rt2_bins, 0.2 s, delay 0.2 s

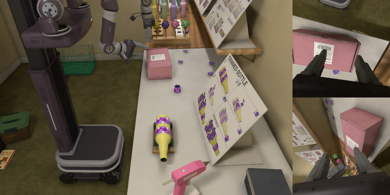R 424 -3 186, 72 56 -41, -47 -4 -88, 60. L 452 197 186, 1 -2 -100, -8 100 -2, 70. Base. Camera 554 -1280 777, -8 81 -57, 100 6 -5

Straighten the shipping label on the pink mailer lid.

0 128 128 128 128 128 128 91 128 128 128 128 128 128 66 128 128 128
